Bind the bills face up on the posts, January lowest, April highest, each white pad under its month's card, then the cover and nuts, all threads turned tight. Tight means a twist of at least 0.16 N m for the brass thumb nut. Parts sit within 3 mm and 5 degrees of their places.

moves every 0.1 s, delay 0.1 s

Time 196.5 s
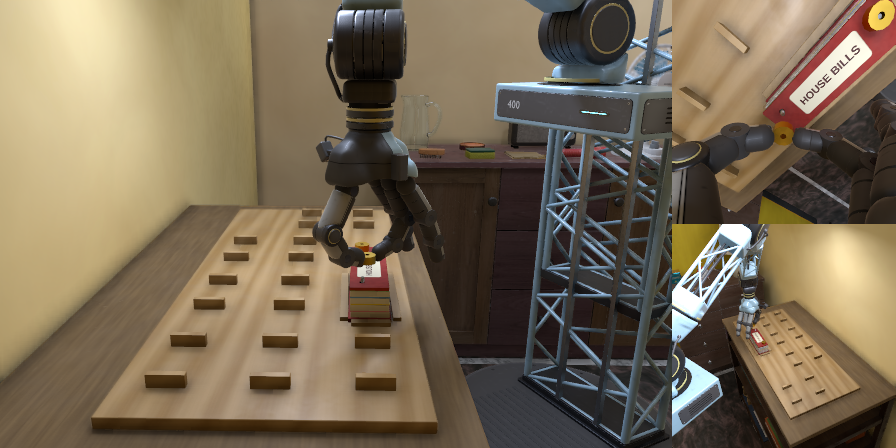C517 R510566428500600499580500560017t500478658i530600674m500519660r470600674e528417510

R499504501
R497507502
R497509503
R497509503
R498508502
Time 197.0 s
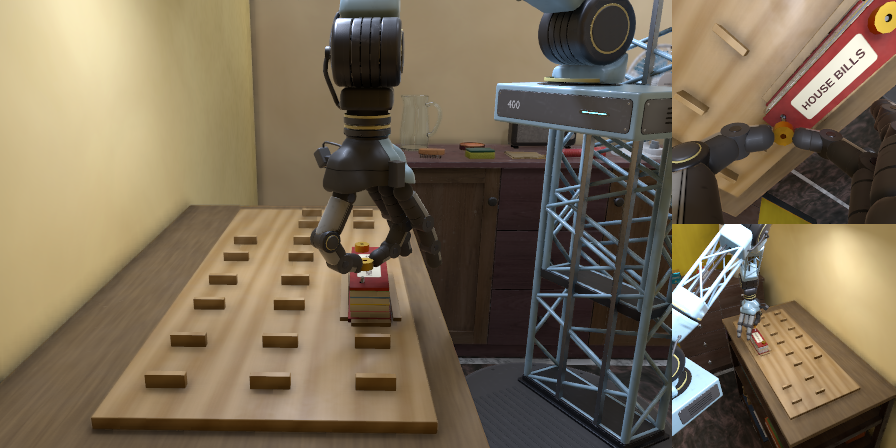C517 R509569429500600500580500560017t500478658i530600674m500519660r470600674e526419509

R499507501
R500506500
R500505500
R500505500
R500505501
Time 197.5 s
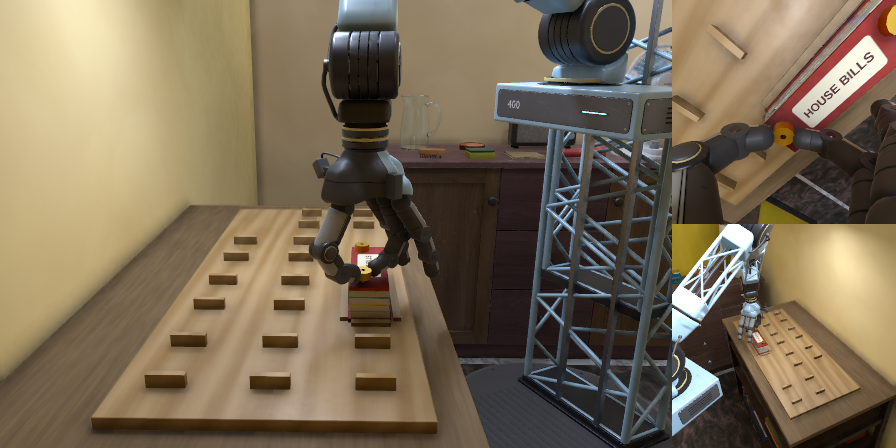C517 R509572429500600499580500560017t500478657i530600674m500518659r470600674e526421508

R500504500
hold
hold
R500500499501512500500t500504499i500501499m500492496r500501499
R500500499501527500500t500507498m500487494
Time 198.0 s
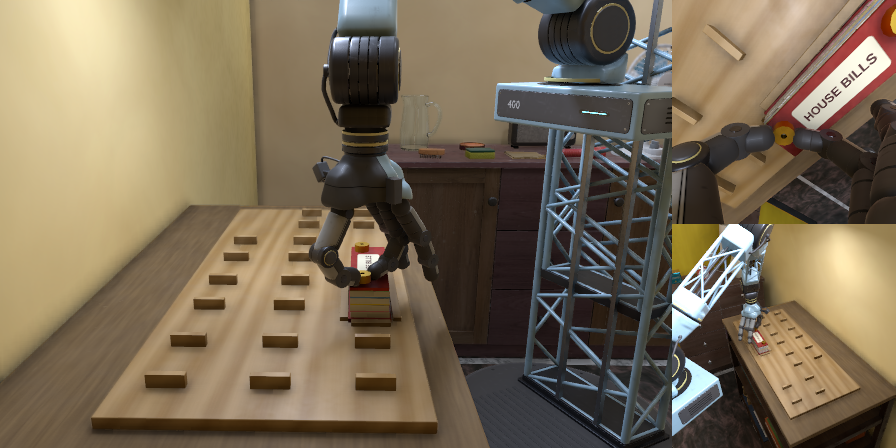C517 R509573429500600500583500555017t500478657i530600674m500519659r470600674e526421507

R500501499500539501500t500507497i500498501m500487493r500498501
R500500499500546501500i500496502m500487494r500496502
R500500499500551500500t500506498m500488495
R500501499501552500500i500497502r500497502
R500500500501553500500i500498501m500489495r500498501
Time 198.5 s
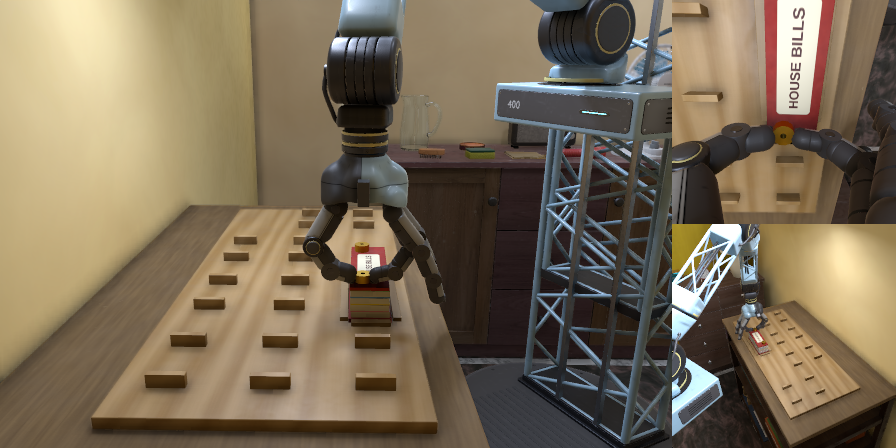C517 R508573429500600500597500475015t500479657i530597675m500518659r470597675e535416498

R500500500500553500500i500498501m500490495r500498501
R500501500500553500500t500506498e521492478
R500500500501552500500t500505498m500491496
R500500499501552500500
R500501500500553501500
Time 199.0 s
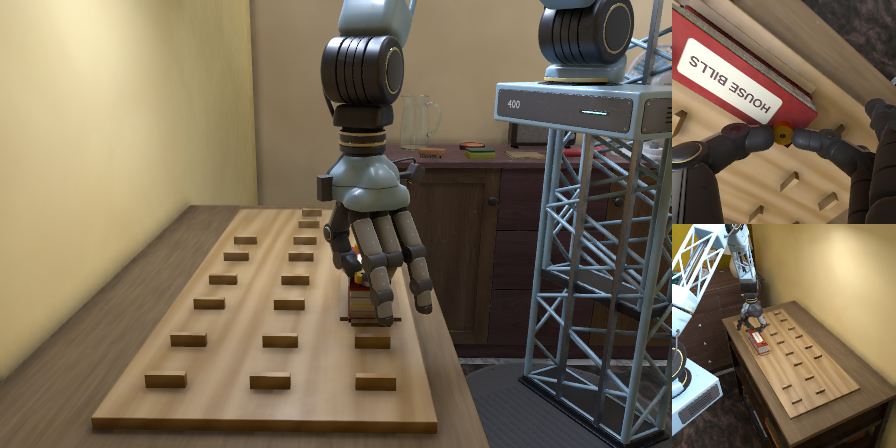C517 R508573429500600500535500406016t500478658i530595676m500518659r470595676e545412487

R500501500500553501500m500492496
R501500500501552500500
R501500500501552500500
R501500500500553500500
R501500500500553501500
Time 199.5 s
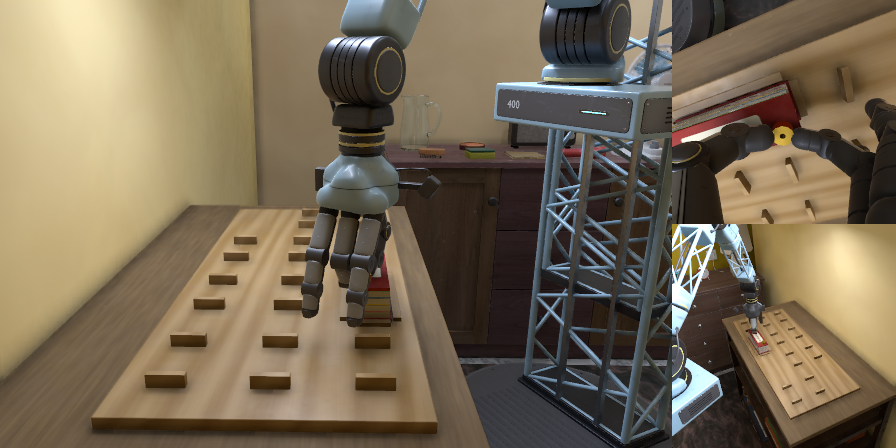C517 R508573429500600500442500418016t500478658i530595676m500517659r470595676e555411478

R501501500500552501500
R501500499501552501500
R501500499500553500500
R501500499500553500500
R501500499500552500500
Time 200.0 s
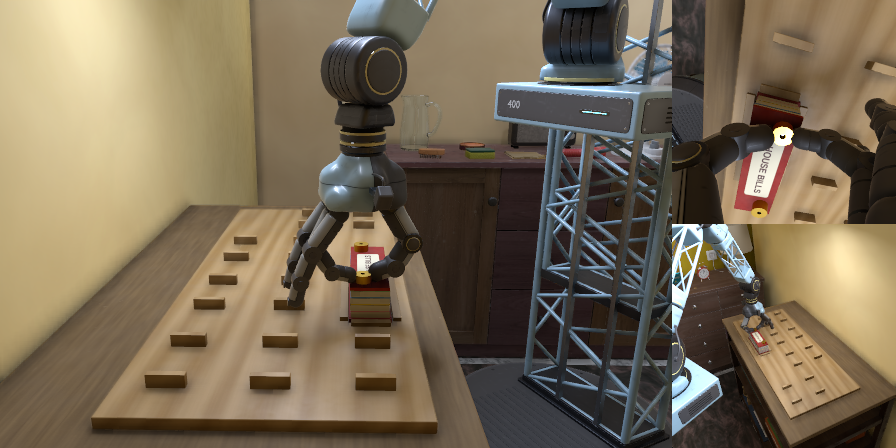C517 R508573430500600500400500501016t500478658i530595676m500518659r470595676e565412468

R501500498501552501500
R501500498501552501500t500504499m500494497
R501500498501545500500t500501500m500497499
R500500498500535500500t500499500m500499500
R500500499500521500500m500499500
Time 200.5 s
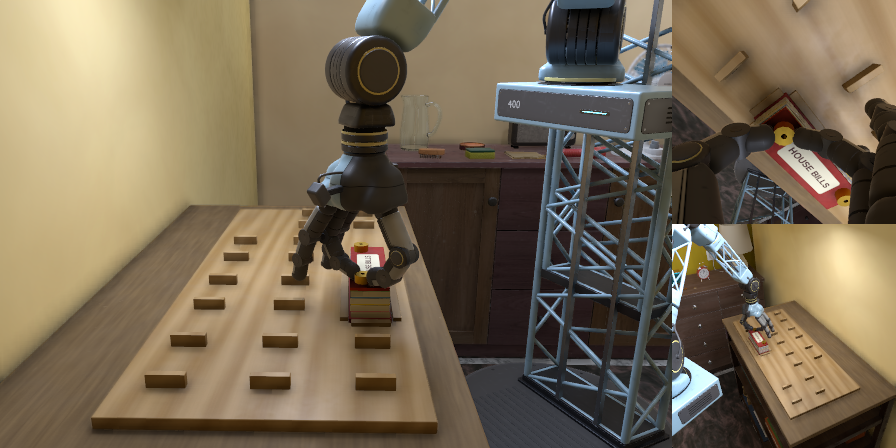C517 R509573430500600500434501575018t500478658i530595676m500520660r470595676e575415459

Rt500498500m500500499
R500501499501501500500t500498500
Rt500497500m500501499
Rt500495500i500508496m500505499r500508496
Rt500496500i500517491m500505500r500517491
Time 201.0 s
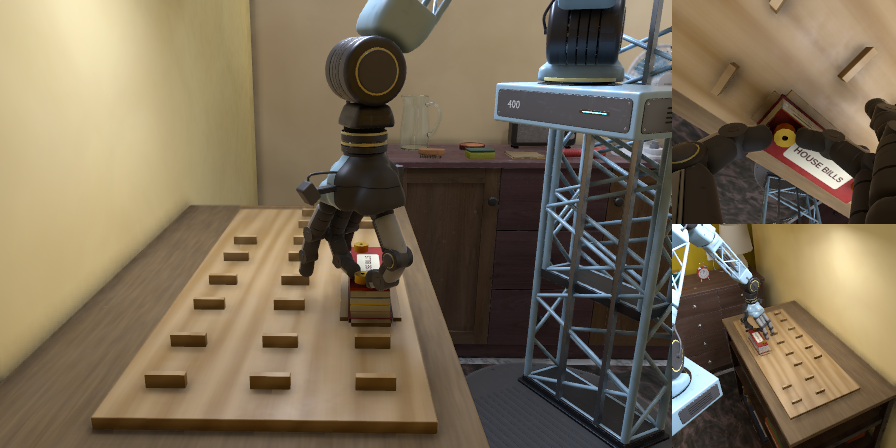C517 R508573429500600500440500580024t500475658i530597675m500522660r470597675e576415458

R500500501i500517490m500504500r500517490
Ri500516489r500516489
Ri500514490m500500501r500514490
R500500502i500510492r500511492
Ri500506495r500506495
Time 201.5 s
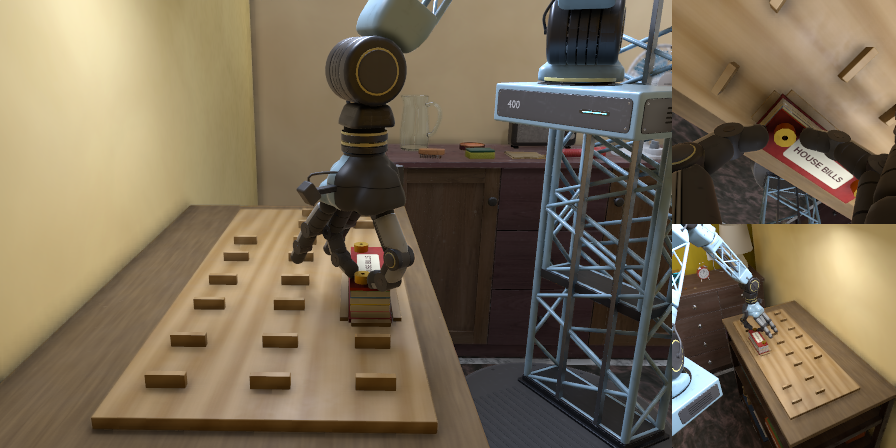C517 R508573429500600500440500580030t500472658i530621660m500526660r470622659e576415458

Rr500502498
Rr500502498
Ri500501499
R500500500500494500500
R500500500500482500500
R500499500499469500500e490495510
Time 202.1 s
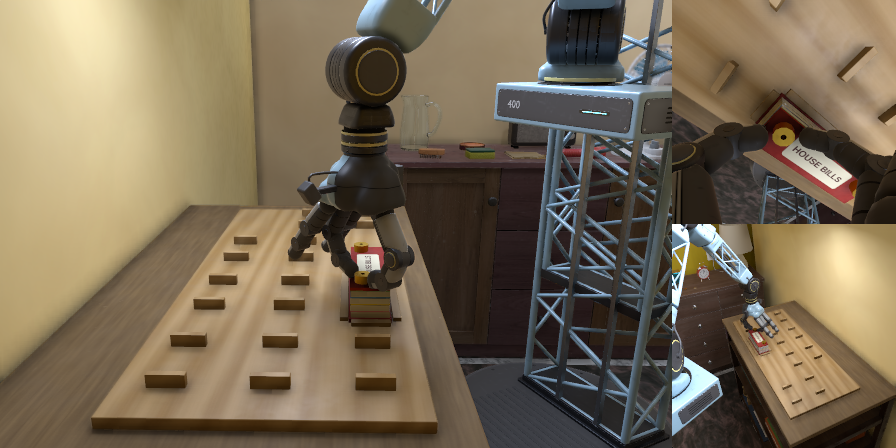C517 R508573430500600500435500576030t500472658i530624657m500526660r470622659e574415459

R499499500499457500500r500503497
R500500501500450499500
R499500500500448499500
R499500500500448499500
R500500500500448500500
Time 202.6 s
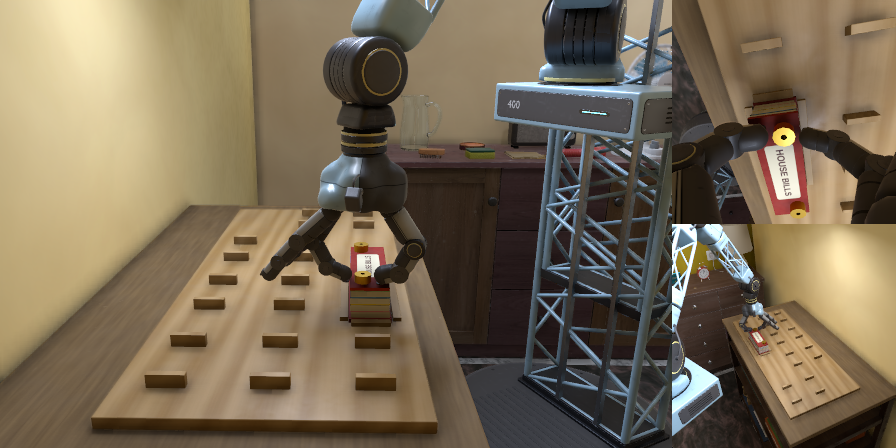C517 R508573429500600500400500503030t500472658i530624657m500526660r470622659e565412468

R500500500499448500500
R500500500499448499500
R500499501500448499500m500499499
R501499500500448499500
R503500499500448499500
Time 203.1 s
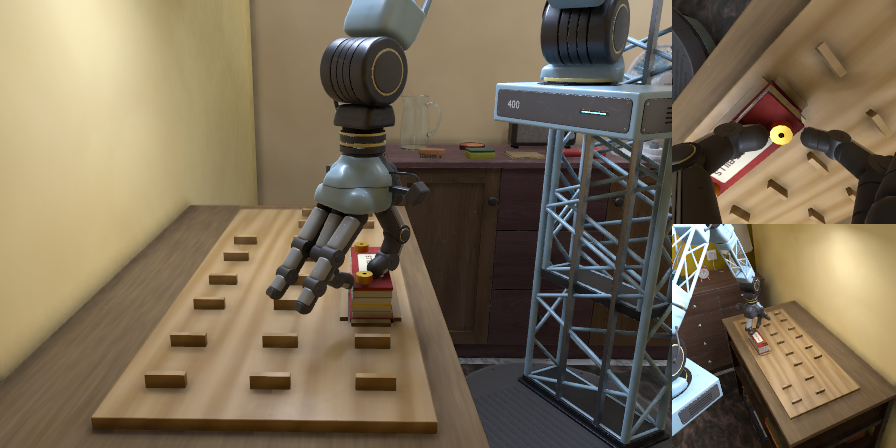C517 R507573430499600500440500420032t500472658i530624657m500527661r470622659e555410478

R502501500500448499500m500497498
R500500500500448499500m500498499
R500500500499448499500
R500500500499448500500m500500501
R500500501500448500500
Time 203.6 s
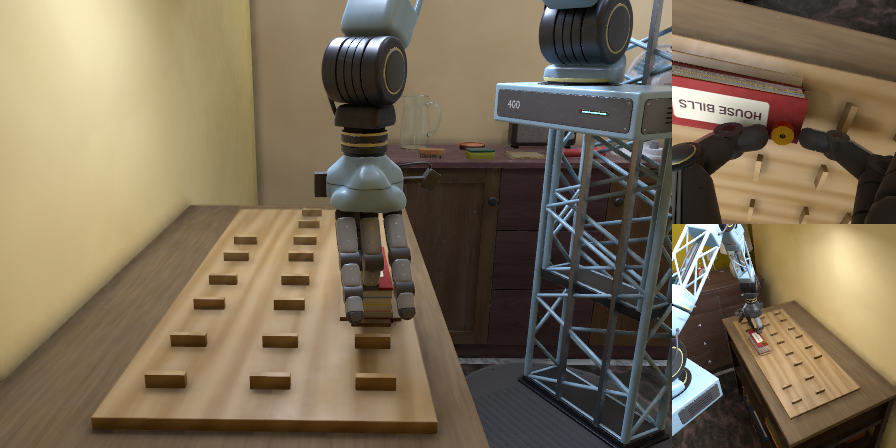C517 R508573429500600500532500405030t500472658i530624657m500525659r470622659e544412488

R500500500500448499500
R500500500500448499500
R500500500499449499500
R501500500499449500500
R500501500500449500500
